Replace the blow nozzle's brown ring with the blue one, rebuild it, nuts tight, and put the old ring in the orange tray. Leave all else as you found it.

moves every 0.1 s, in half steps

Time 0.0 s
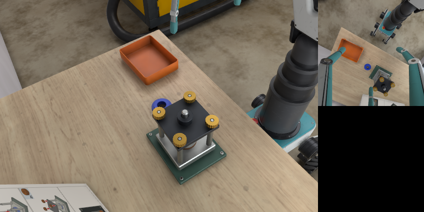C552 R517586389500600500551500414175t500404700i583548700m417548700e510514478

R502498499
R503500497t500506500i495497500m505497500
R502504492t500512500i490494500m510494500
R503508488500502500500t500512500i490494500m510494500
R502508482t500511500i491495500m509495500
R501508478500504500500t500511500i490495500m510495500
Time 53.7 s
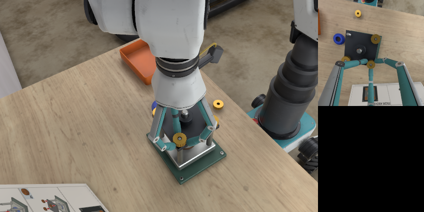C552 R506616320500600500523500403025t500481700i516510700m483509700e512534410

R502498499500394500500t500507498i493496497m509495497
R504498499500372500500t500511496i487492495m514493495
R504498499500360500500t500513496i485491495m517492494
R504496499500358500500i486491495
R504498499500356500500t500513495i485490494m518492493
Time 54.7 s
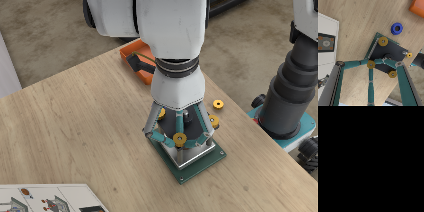C552 R506616320500600500584500554022t500483699i515509699m485509699e508542410

R504496501500356500500
R504496501500354500500
R504496501500354500500
R504496501500356500500e495518497
R504496501500356500500
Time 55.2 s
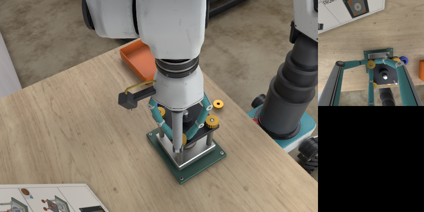C552 R506616320500600500498500600022t500483699i515509699m485509699e506546410

R504496501500356500500
R504498501500356500500
R502496500500356500500
R502496500500356500500
R502496500500356500500e497514495
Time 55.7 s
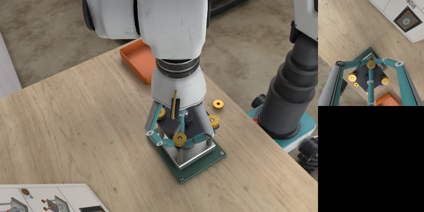C552 R506616320500600500414500552022t500483699i515509699m485509699e505549409

R502496500498356500500
R502496500498356500500
R502496500500356500500
R502496499500354500500
R502496499500354500500
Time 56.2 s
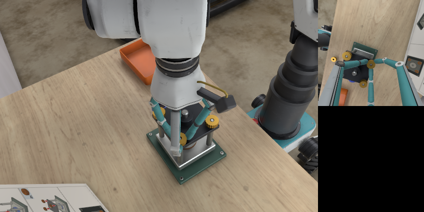C552 R506616320500600500411500455022t500483699i515509699m485509699e504552409

R502498499500356500500e501508494
R504496499500364500500
R504496499500400500500
hold
hold
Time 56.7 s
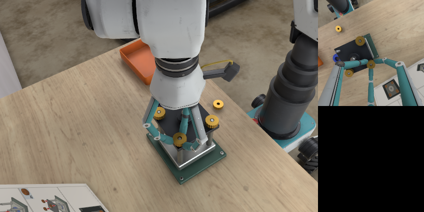C552 R506616320501600500463500407022t500483699i515509699m485509699e504553409

hold
hold
hold
R504498499500506500500t500508498i490494497m511495497
R504498499500518500500t500499500i500500501m500500501
R502498499500558500500i501501500m499500500
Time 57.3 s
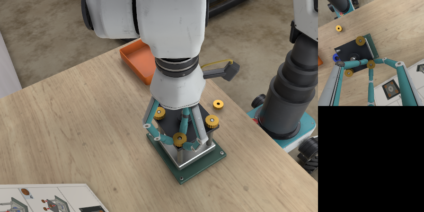C552 R506616320501600500462500408023t500482699i516509699m484509700e504553409

R502498499502602500500t500498500i501501500m499500500
R502498500502636500500t500498500i502501499m498500499
R504498501500652500500t500498500i502502500m498501500
R504498501500656502500t500497500i503502500m497501500
R502498500500658502500m497502500
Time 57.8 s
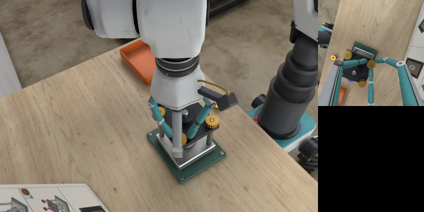C552 R506616320500600500405500469030t500479699i519511699m481511700e504551409

R502498499500658500500t500498500e504488499
R502498499500660500500t500499500i501501500
R502498500500660500500t500499500
R504498501500660500500
R504498501500658500500
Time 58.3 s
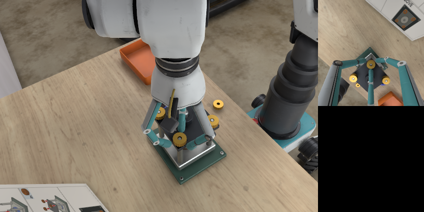C552 R506616320500600500431500572035t500476699i521512699m479512699e505549410

R504498501500658500500
R502498499500658500500
R502498499500660500500
R502498499500660500500
R504498501502660500500e513476497
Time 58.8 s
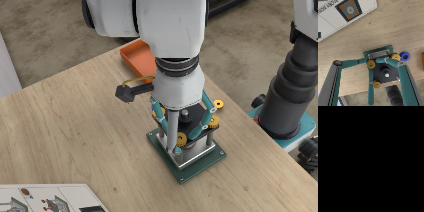C552 R506616320500600500534500594035t500476699i521512699m479512699e506546410

R504498501502658500500
R504496499500658500500
R504500499500658500500
R502500499500660500500
R502498500502660500500
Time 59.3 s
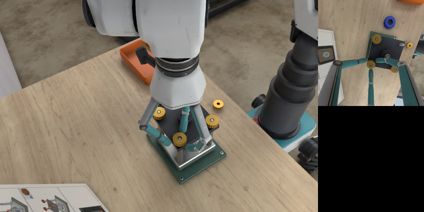C552 R506616320500600500599500511035t500476699i521512699m479512699e508541410

R504496499500660500500e516478494
R502498499500658500500
R502498500500658500500
R502496500500658500500
R502496500500652500500
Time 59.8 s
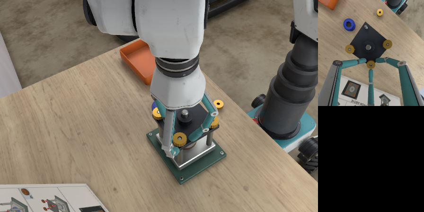C552 R506616320500600500554500416035t500476699i521512699m479512699e511536410

R502498499500610500500
R502500499500562500500
hold
hold
hold
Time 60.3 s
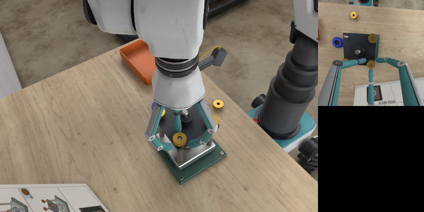C552 R506616320500600500508500400035t500476699i521512699m479512699e512534409

hold
R504498501500496500500t500504500i496498500m504498500
R504496501500490500500
R504496501500476500500t500504500i496498500m504498500
R504498499500460500500t500504500i497498500m504498500
R502498499500426500500t500504500i497498500m504497500
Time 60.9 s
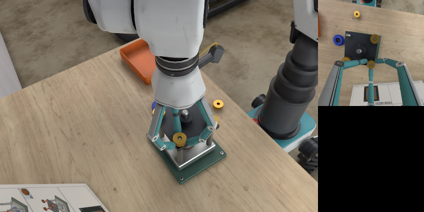C552 R506616320500600500519500402026t500481699i516510699m483510700e512535410

R502498499500394500500t500500501i500499500m501500500
R502498499500372502500t500505498i493495497m509496497
R502500499500362502500t500512495i485491494m517492493
R504498501500358502500t500517494i480487492m522489491
R504498501500356500500t500513496i484490494m518492494e490520498
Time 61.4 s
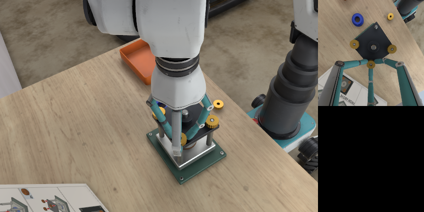C552 R506616320500600500586500449022t500482698i515509699m485508699e509539410

R504496501500356500500t500510497i487492495m514494495
R504498499500356500500
R504498499500356500500
R504498499500356502500
R504498499500356502500
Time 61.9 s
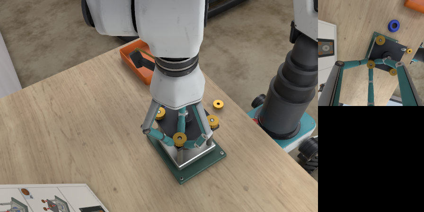C552 R506616320500600500589500545022t500482698i515509699m484508699e507542410

R504498501500356502500
R504498501500354500500
R504498501500354500500
R502498500500356500500e495516497
R502496500500356500500t500512496i485490494m516492494
